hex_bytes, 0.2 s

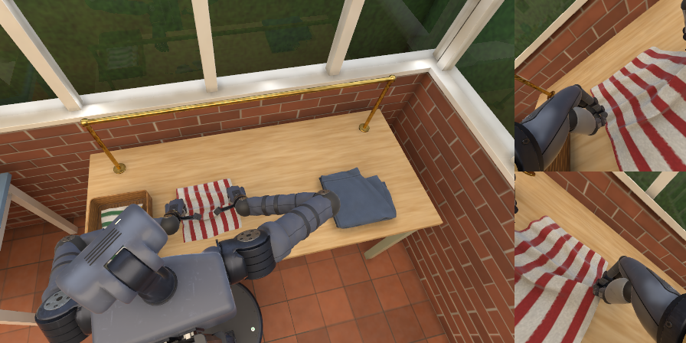R -79 1210 532, -9 99 5, -30 -7 95, 0, tips 15 42 125, 20 50 125, 3 49 126, -13 47 122, -27 49 109. L -285 1209 475, 5 100 8, 21 7 -98, 0, tips 13 -42 123, 21 -51 125, 4 -51 125, -13 -51 122, -28 -53 109. Base. Camera 1273, 3 87 50, 100 -3 0

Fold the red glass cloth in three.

800800800800800800FFF80080080080080080080080080080080080080080080080D7E28117B18047FCDB97F68E98158107448227FE76480980074E80D7F374E80D800800800
